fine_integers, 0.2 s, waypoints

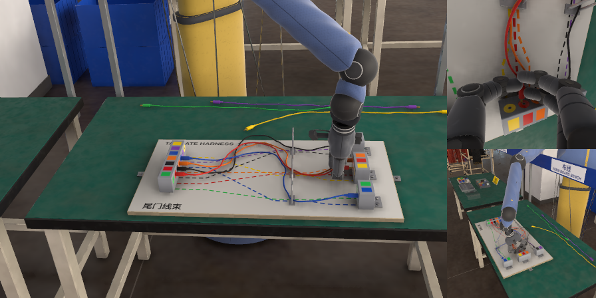R 871 -332 40, -26 25 -93, -58 73 36, 0, tips 0 -9 161, 15 2 161, -15 15 160. Base. Camera 1669 -1314 882, -69 51 -52, 62 78 -6
87059,-33199,3972,9807,-27632,-4896,0,0,-927,16057,1517,224,16084,-1517,1487,16031,0,0,0

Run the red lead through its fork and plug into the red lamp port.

87925,-32226,4247,9877,-27683,-4933,0,0,1148,14423,1517,-1363,14966,-1517,-226,15116,12,13,10
